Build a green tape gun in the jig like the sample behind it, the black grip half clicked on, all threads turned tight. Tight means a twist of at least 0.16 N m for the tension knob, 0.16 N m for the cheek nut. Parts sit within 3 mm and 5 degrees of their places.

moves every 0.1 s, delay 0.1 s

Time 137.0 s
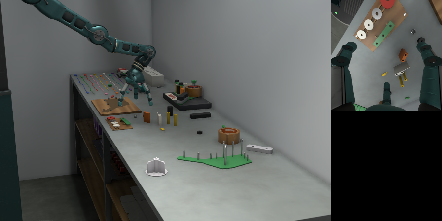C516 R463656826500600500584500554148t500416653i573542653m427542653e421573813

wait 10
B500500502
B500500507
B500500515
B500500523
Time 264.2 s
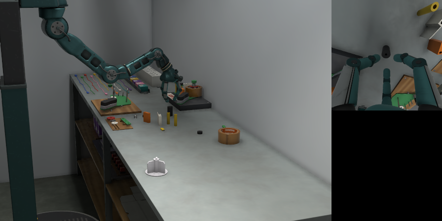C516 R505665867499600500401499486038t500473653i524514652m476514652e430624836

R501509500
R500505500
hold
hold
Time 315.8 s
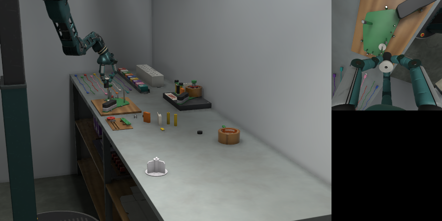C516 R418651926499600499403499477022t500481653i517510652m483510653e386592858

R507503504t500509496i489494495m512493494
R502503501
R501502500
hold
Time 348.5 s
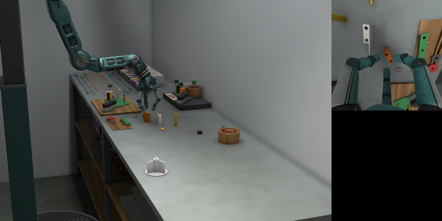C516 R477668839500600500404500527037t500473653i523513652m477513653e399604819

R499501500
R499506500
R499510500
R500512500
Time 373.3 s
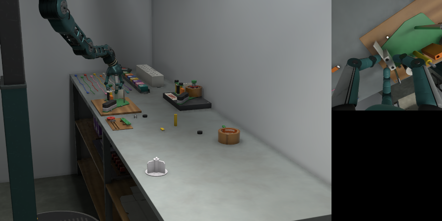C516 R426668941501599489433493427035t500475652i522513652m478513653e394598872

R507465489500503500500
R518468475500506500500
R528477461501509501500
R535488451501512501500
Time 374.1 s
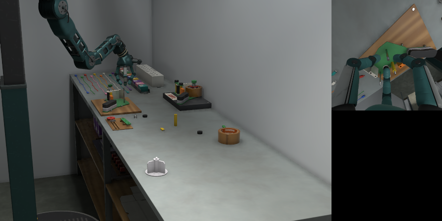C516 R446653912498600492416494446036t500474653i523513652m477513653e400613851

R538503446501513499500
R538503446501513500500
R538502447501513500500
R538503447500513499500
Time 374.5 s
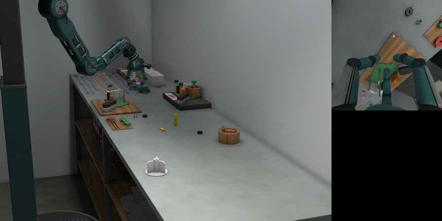C516 R463655890497600495407496463036t500474653i523513652m477513653e405617840

R538503447500514499500
R538502446501514499500
R538502446501513499500
R538503446500513499500
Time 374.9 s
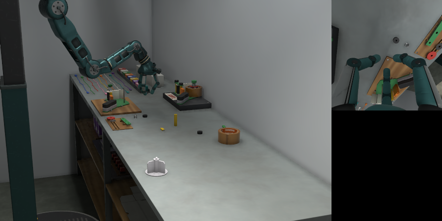C516 R479656868497600497402497482036t500474653i523513652m477513653e411617831

R538503447500513499500
R538502447501513498500
R538502447501513498500
R538502447500513498500
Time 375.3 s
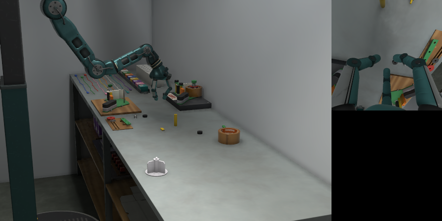C516 R495657845498600499400498500036t500474653i523513652m477513653e419614824

R536502449500513499500
R530504457500511499500
R523506468500508499500
R513508482500505499500
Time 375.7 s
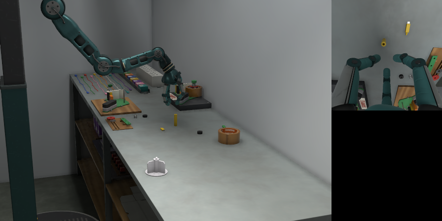C516 R509659826499600500402499518036t500474653i523513652m477513653e429608818

R505507492
R501505498
hold
hold
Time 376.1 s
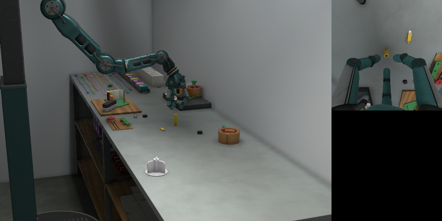C516 R512661822499600500402499521036t500474653i523513652m477513653e430608817

hold
R500502500
R499507500e499509500
R499513500e499515500
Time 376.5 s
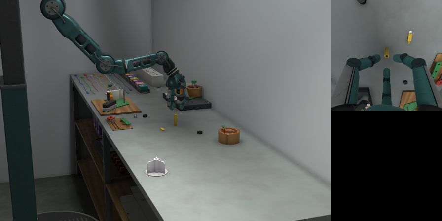C516 R512662822500600500402500521036t500474653i523513652m477513653e429609817

R500514500e499516500
R501507500
hold
hold
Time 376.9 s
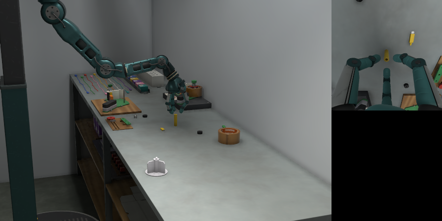C516 R512666822500600500402500520036t500474653i523513652m477513653e429613817

hold
hold
R500505501t500502500i499499500m502499500
R500510501m502499499
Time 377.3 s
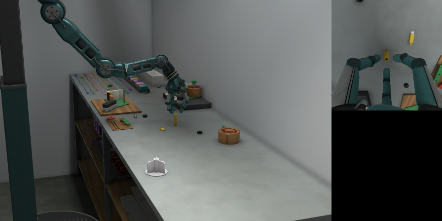C516 R512666822500600500402500521035t500475652i523513652m477513653e429613817

R499512500t500505498i494496498m507496497
R499511500t500501500i499500500m501500500
R500508500t500504499i496498499m505497499
R500505500t500500501i500500501m499500501
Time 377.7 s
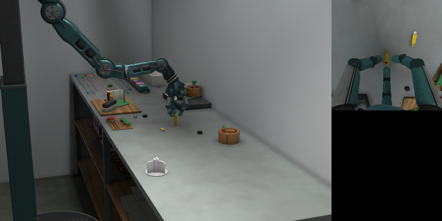C516 R511671822499600500402499520028t500478652i519511652m481511652e429613817

R500502500500500499500t500502499i496498499m503498499
Rt500499501i501500501m498501501
hold
hold
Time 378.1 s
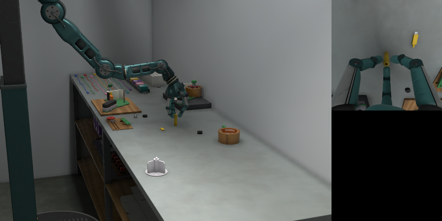C516 R511672822500600500402500520027t500478653i519511652m481511652e429613817

Rt500505500i496498500m503498500
Rm504498500
Rt500505500i496497500m504498500
Rt500505500i496498500m504498500
Rt500505500i496498500m504498500
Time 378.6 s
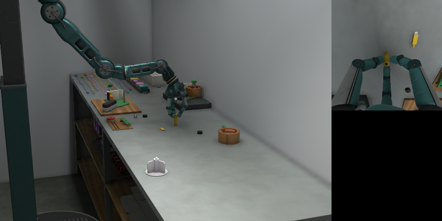C516 R511672822500600500402500520018t500484653i515509652m485509652e429613817

Rt500505500i496497500m504498500
Ri495497500m504498500
Rt500503498i496498498m504498498
Rt500507496i491495494m509495494
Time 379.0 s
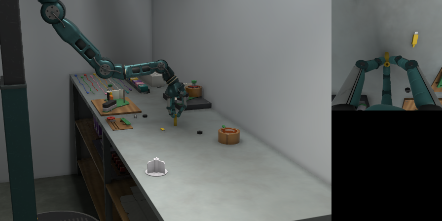C516 R511671822500600500402500520011t500487653i512507654m487508653e429613817

Rt500511494i487492491m514492491
hold
hold
R500495500
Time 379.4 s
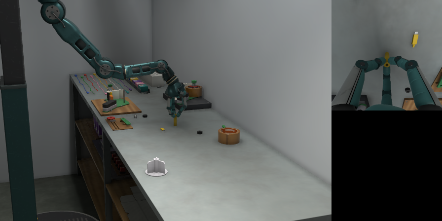C516 R511672822500600500402500520009t500489652i511506652m488507652e429613817

R499490501
R494490507
R486494516500501500500
R476494529
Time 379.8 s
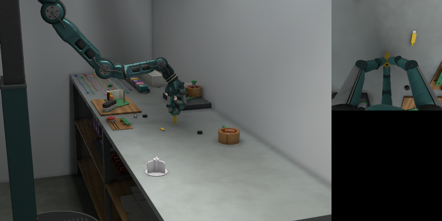C516 R510668824500600500402500521009t500489652i511506652m488507652e426615818

R467491540500502501500
R461490548500502501500
R459489551500502500500
R458489551500502500500
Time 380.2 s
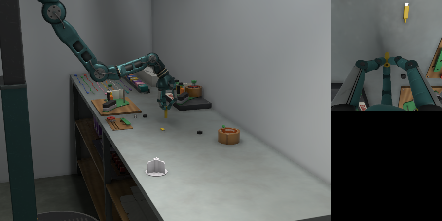C516 R496665841500600500403500523009t500489652i511506652m488507652e416621825

R458489551500502501500
R458490551500502501500
R458490551500502501500
R458490552500503501500
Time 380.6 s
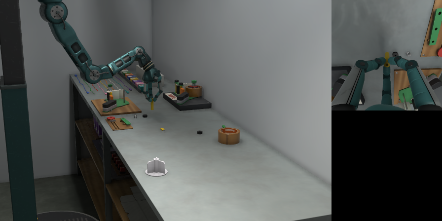C516 R478660862501600500403501526009t500489652i511506652m488507652e407623833

R459489552
R459488551500502501500
R458489551501502501500
R458489551501502501500
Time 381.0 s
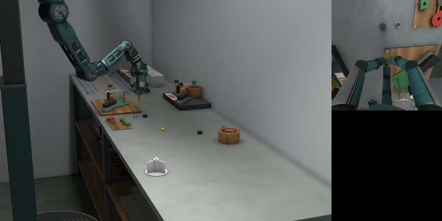C516 R460656884500600500404501530009t500489652i511506652m488507652e402621844

R458489551500502501500
R458489551500502501500
R458489552500502501500
R458489551500502501500
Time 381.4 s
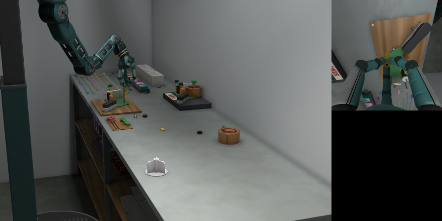C516 R442651905500600500405500532009t500489652i511506652m488507652e397615858

R458489551500502500500
R459489550501502500500i488494493m513491492
R461490547501502501500
R470494537501502501500
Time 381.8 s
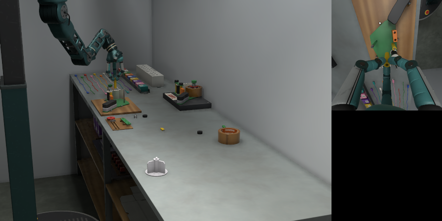C516 R424647926500600500406500535009t500489652i511506652m488507652e390603873

R479498526
R489502514
R495504506
R498505502500500500500
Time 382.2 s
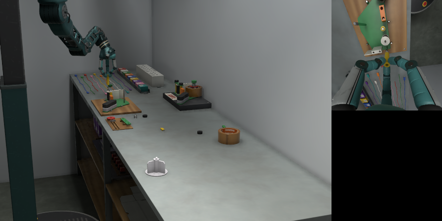C516 R416646936500600500407500537009t500489652i511506652m488507652e387597878

hold
R500501500
Ri488495493m513491492
Ri488495493m513491492
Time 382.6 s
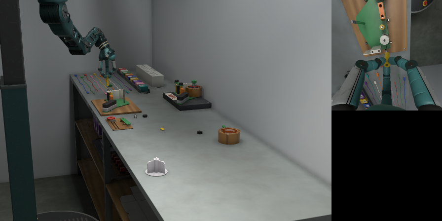C516 R416647936500600500407500537009t500489652i511506652m488507652e387597878

Ri488495494m513491492
Ri488495494m513491492
Ri488495494m513491492
Ri488495493m513491492
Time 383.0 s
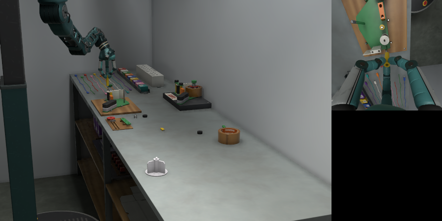C516 R416647936500600500407500537009t500489652i511506652m488507652e387597878

Ri488495493m513491492
Ri488495493m513491492
R500501499i488495494m513491492
R500502499501500499500i488495494m513491492
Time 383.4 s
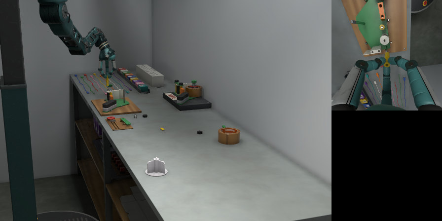C516 R416647936500600500407500537009t500489652i511506652m488507652e387597878

R500503499i488495494m513491492
R500503499501500499500i488495494m513491492
R501504500t499509495i488495494m513491492
R500504500t499509495i488495494m513491492
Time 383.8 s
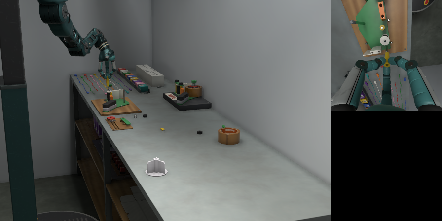C516 R416649936501600501407500537009t500489652i511506652m488507652e387598877

R500505500t499509495i488495494m513491492
R500507500t499509495i488495493m513491492
R500513500t499509495i488495493m513491492
R500520500i488495494m513491492
